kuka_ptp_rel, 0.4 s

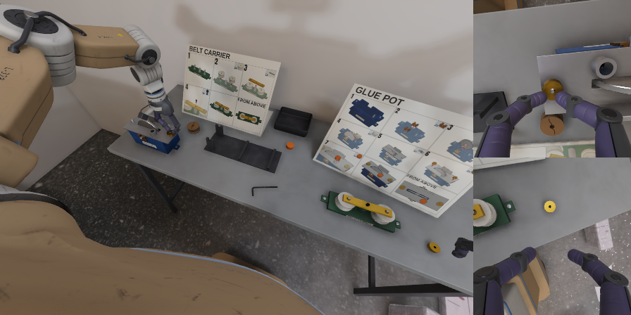R joints -41 133 12 127 -44 -9 -96, 339 -430 984, 20 -14 -97, -40 -91 5, 39, tips 0 -28 146, 0 28 146. L joints 99 42 -125 60 -66 19 18, 461 463 941, 1 0 -100, 6 100 0, 9, tips 0 12 142, 0 -14 145. Torso joints 579. Base. Head 23 53. Camera 89 28 1440, 55 24 -80, 39 -92 0

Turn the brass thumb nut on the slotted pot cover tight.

R: PTP_REL {A1 0.18, A2 0.10, A3 0.06, A4 -0.02, A5 -0.10, A6 0.24, A7 0.07}
R: GRIP(39.6)
L: PTP_REL {A1 0.15, A2 -0.03, A3 -0.44, A4 -0.26, A5 0.36, A6 0.67, A7 -36.83}
L: GRIP(0.0)
L: SET_thumb({thumb_x 0.0, thumb_y 0.4, thumb_z 1.2})
SET_torso({t1 -1.1})
